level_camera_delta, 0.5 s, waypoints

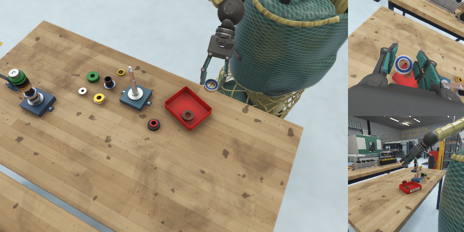R 137 706 528, -23 64 -73, -95 0 30, 48. Camera 966, 1 87 49, 100 -1 0

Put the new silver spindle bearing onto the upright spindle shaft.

R315487562501528500490
